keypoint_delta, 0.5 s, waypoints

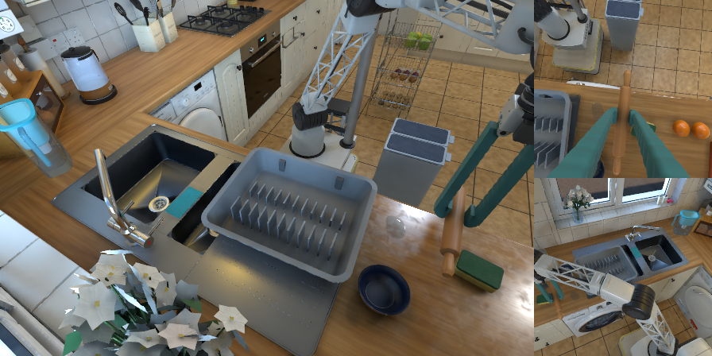R 455 596 411, 1 100 0, 87 -1 -49, 37. Camera 1633, -4 74 68, 100 5 0

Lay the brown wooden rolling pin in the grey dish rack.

R442466533535500476465499502
